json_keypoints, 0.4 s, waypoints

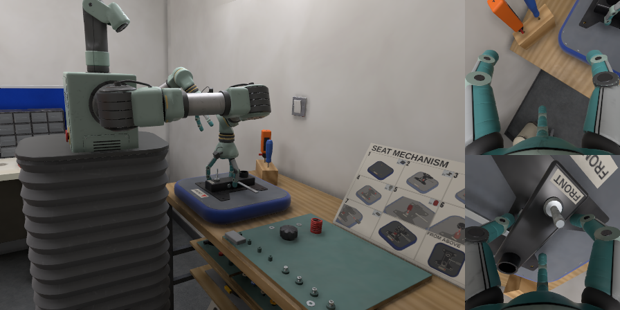R 459 17 83, -2 -2 -100, -18 98 -1, 98, tips 0 -58 147, 49 29 146, -49 28 147. L 536 306 266, 50 -31 -81, -51 -86 1, 142, tips 0 82 147, 71 -41 147, -71 -41 147. Base. Camera -96 -1061 479, 46 85 -24, 88 -47 3
{"right": {"points": [460.5, 18.6, 203.1, 469.1, -41.4, 83.9, 448.1, 74.7, 82.4], "thumb": [0.0, -57.7, 146.6], "index": [49.2, 28.6, 146.2], "middle": [-48.9, 28.4, 146.6]}, "left": {"points": [475.4, 342.5, 362.9, 494.6, 235.8, 266.9, 576.5, 375.7, 264.7], "thumb": [0.0, 82.0, 146.6], "index": [71.1, -41.0, 146.5], "middle": [-71.1, -41.0, 146.5]}, "base": [0.0, 0.0, 0.000]}

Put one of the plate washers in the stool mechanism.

{"right": {"points": [460.7, 17.4, 214.7, 469.3, -42.7, 95.5, 448.2, 73.6, 93.9], "thumb": [0.0, -57.4, 146.6], "index": [49.8, 29.2, 145.8], "middle": [-48.5, 28.6, 146.5]}, "left": {"points": [475.2, 342.4, 363.1, 494.4, 235.7, 267.1, 576.3, 375.6, 264.9]}, "base": [0.0, -0.1, 0.000]}
